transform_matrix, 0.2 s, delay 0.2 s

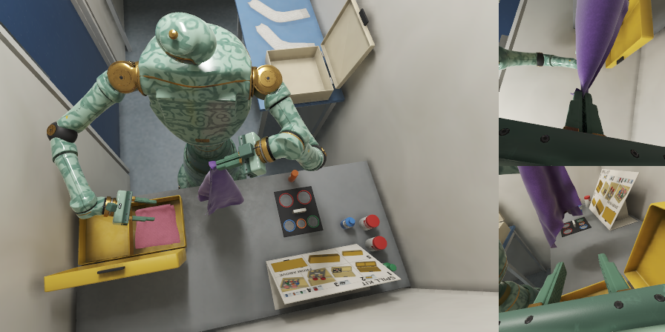R 473 -154 265, 0 93 -38, 100 1 1, 50. L 403 97 545, 14 -87 -48, 99 15 1, 2. Base. Camera 704 123 1304, -37 6 -93, 0 100 7
right matrix: -0.008 1.000 -0.005 0.473 0.375 0.008 0.927 -0.154 0.927 0.006 -0.375 0.265; gripper: 0.050
left matrix: -0.065 0.988 0.140 0.403 0.472 0.154 -0.868 0.097 -0.879 0.009 -0.477 0.545; gripper: 0.002
base: 0.000 0.000 0.000

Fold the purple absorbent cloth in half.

left matrix: -0.064 0.988 0.139 0.403 0.472 0.153 -0.868 0.097 -0.879 0.010 -0.477 0.546; gripper: 0.000
